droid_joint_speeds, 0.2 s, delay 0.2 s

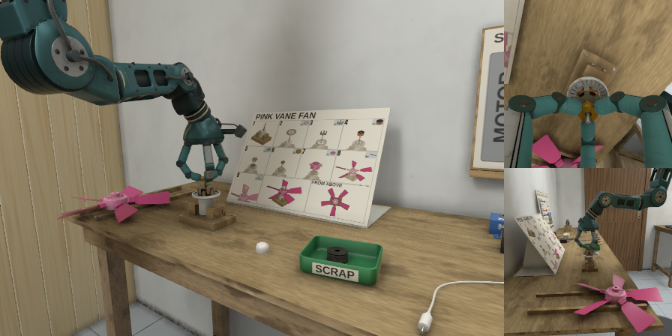R joints -59 8 88 -11 -58 -162, 311 347 882, 0 0 -100, -73 -69 0, 20, tips 0 -18 135, 16 9 135, -16 9 135. Torso joints 818. Base. Camera 362 -414 1035, 8 98 -16, 100 -9 -3

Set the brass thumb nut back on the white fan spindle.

[0.02, 0.01, -0.02, 0.01, 0.01, -0.02, 0.97, 0.000, 0.000, 0.000, -0.005, -0.005, -0.001, 0.005, -0.005, -0.005, 0.000, 0.000, 0.000, 0.00]
